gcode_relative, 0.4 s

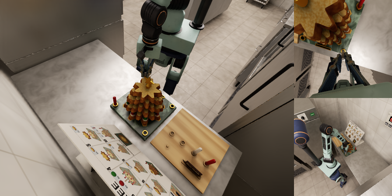R 319 0 108, 0 0 -100, 25 -97 0, 13. Base. Camera 781 153 608, -55 -14 -82, -40 91 11

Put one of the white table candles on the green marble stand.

G91 G1 X0.5 Y-1.4 Z-4.0 A0.0 B0.0 C0.0 S10.3
